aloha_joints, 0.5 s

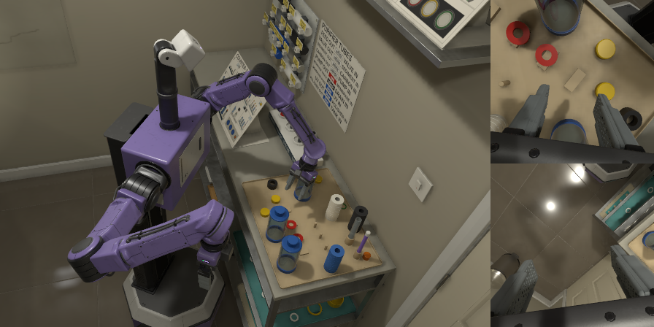R joints 169 78 43 108 0 -156 95, 380 -409 400, 0 0 -100, 0 100 0, 94. L joints 136 -5 -1 98 43 -58 63, 492 174 125, -14 -27 -95, -91 42 2, 58. Torso joints 824. Base. Camera 583 -925 1366, -19 67 -72, 94 34 7
[2.380, -0.094, -0.024, 1.711, 0.753, -1.012, 1.094, 0.62, 2.953, 1.368, 0.751, 1.878, -0.007, -2.724, 1.665, 1.00, 0.824, 0.000, 0.000, 0.000]

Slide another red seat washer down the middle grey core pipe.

[2.097, -0.175, 0.059, 1.475, 0.782, -0.909, 1.149, 0.62, 2.955, 1.367, 0.750, 1.880, -0.004, -2.725, 1.667, 1.00, 0.824, 0.000, 0.000, 0.000]
